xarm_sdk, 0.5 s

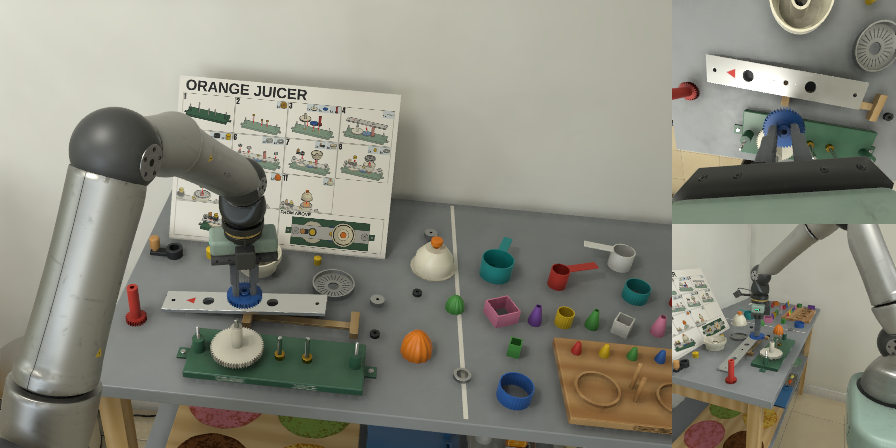R 517 -150 112, 1 0 -100, 27 -96 0, 19. Base. Camera -473 -351 990, 81 4 -59, 9 -99 5
arm.set_servo_cartesian([516.7, -149.8, 111.7, -180.0, -0.4, 15.4])
arm.set_gripper_position(146)
base.move(0.0, 0.0, 0.0)

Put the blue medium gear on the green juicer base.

arm.set_servo_cartesian([452.3, -219.8, 104.7, -180.1, 0.1, 15.8])
arm.set_gripper_position(119)
